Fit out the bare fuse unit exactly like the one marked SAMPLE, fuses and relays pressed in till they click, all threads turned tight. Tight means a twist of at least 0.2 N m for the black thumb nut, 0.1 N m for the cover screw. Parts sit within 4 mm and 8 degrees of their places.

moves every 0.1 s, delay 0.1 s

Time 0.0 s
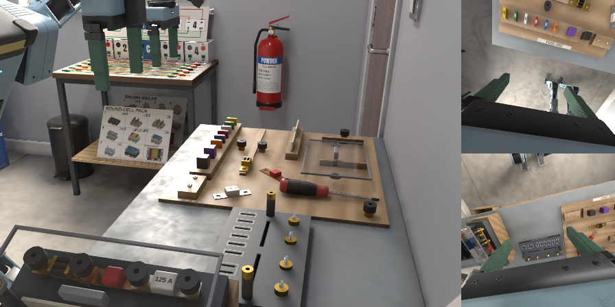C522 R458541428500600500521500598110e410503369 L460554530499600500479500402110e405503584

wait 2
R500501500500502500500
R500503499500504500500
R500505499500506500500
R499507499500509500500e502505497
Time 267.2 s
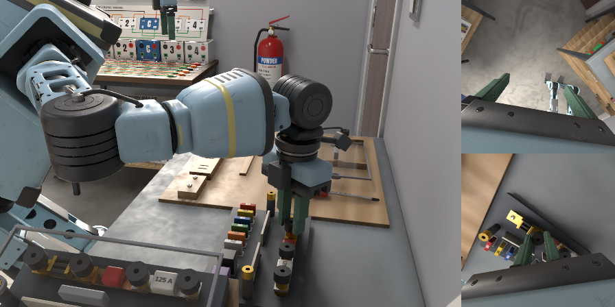C522 R527600413498600500551501414024e455549386 L448554634499600500533500406110e373504652

R503500500499555498500
R503500500499555498500
R503500500499555498500
R503500500499555499500
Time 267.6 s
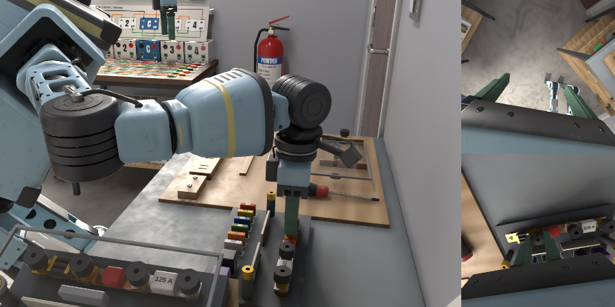C522 R527600413499600500472500404024e455549386 L448554635499600500533500406110e373504652

R503500499499555499500
R503500499499555499500
R503500499499556499500e500497499
R502500499499556499500
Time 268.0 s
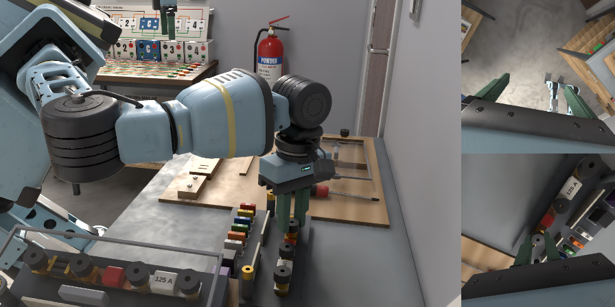C522 R527600413499600500411499455024e455549386 L448554635499600500533500406110e373504652

R502500499499555499500
R502500499499555499500
R502500499499555499500
R501500499499551499500
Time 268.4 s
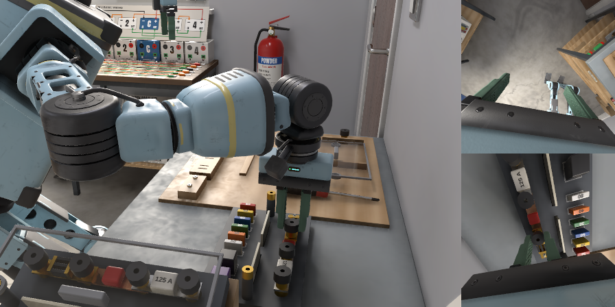C522 R527600413499600500407499535024e456549386 L448554634499600500533500406110e373504652

R501500499499532499500
R501500499499512500500
hold
hold
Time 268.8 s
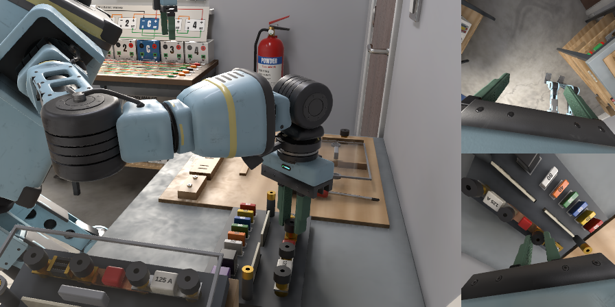C522 R527600413499600500434499575024e456549386 L448554635499600500533500406110e373504652

R501500499500477499510
R501500499500454500500
R500500500500445500500
R500500501501445500500
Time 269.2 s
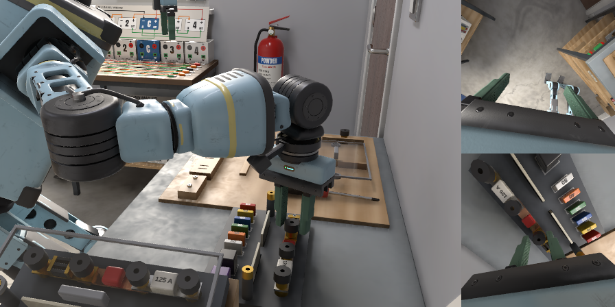C522 R528600413499600499414499550034e456549386 L448554634499600500533500406110e373504652

R500500500501445501500
R500500500500445501500
R500500500500445500500
R500500500501445500500
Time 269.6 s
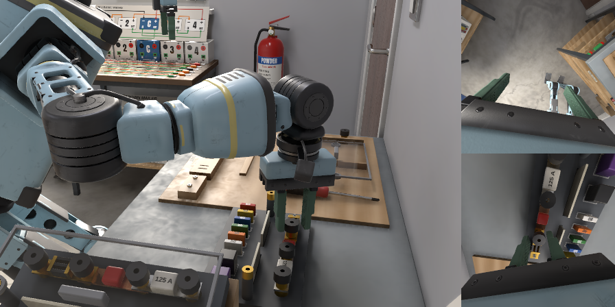C522 R528600413499600500404499471034e456549386 L448554634499600500533500406110e373504652

R500500500501445501500
R500500500501445501500
R500500500501445500500
R499500500501445500500
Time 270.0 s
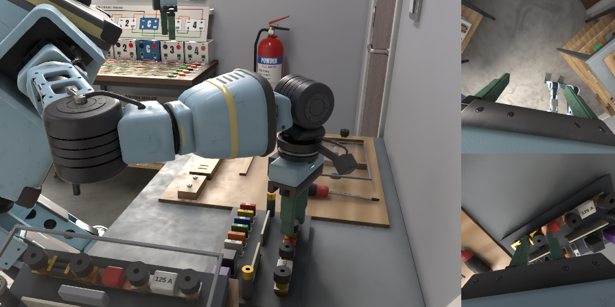C522 R528600413498600500457499410034e456550386 L448554634499600500533500406110e373504652

R500500500500445500500
R500500500500445500500
R500500500501445501500
R500500500501445501500
